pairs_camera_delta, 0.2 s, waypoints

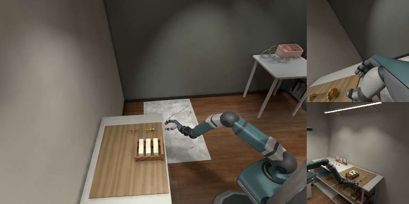R 107 199 1428, -94 22 26, 5 -67 74, 45, tips 15 17 124, 21 76 125, 4 77 125. Base. Camera 1129, -5 -76 -64

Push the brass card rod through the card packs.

position x=-23 y=+4 z=+7 rotation rx=-1.0 ry=-3.7 rz=+4.1 grip=-1 thumb thumb_x=+0 thumb_y=+0 thumb_z=+0 middle middle_x=+1 middle_y=+0 middle_z=+0 | base forward=+0 left=+0 turn_left=+0.0
